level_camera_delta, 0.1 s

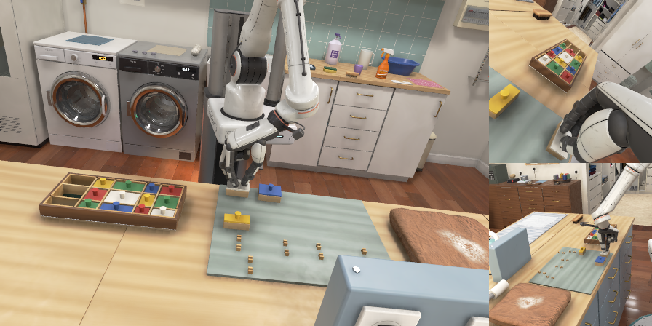R 52 521 852, 0 100 0, -100 0 0, 4, tips 21 55 177, 33 79 178, 9 81 178, -14 58 82, -30 59 74. Base. Camera 579, 6 48 88, 99 -12 0

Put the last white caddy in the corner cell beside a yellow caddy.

R498477500500500500496t502517494i498492497m499492496r499501499l500500499 B500500500
